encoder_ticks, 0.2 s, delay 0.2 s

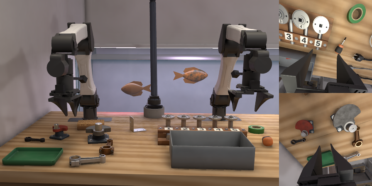R joints -6 22 81 76 90 7, 392 -327 111, 3 0 -100, 21 98 1, 31. L joints 0 25 72 83 89 -2, 399 297 128, 0 -1 -100, 4 100 -1, 75. Camera 1541 -118 387, -98 3 -17, 3 100 0
1984,2295,2965,2913,3070,2123,31,2053,2337,2866,2991,3066,2026,75

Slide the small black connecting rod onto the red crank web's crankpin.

1876,2243,3089,2799,3095,2313,31,2053,2337,2866,2991,3066,2026,75
